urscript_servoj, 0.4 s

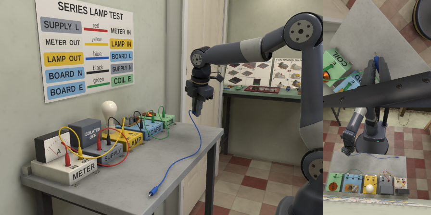R joints 15 20 78 -10 71 -75, 503 -158 109, 15 -22 -96, -87 43 -24, 11. Torso joints 291. Base. Camera 156 805 356, 45 -86 -22, -89 -46 0
servoj([0.2636, 0.3428, 1.3622, -0.1795, 1.2314, -1.3155])
rq_move(230)
set_torso([0.291])
set_base([0.000, 0.000, 0.0000])

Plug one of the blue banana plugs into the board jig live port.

servoj([0.2810, 0.3481, 1.3355, 0.1386, 1.1341, -1.1505])
rq_move(255)
set_base([0.000, 0.000, -0.0001])
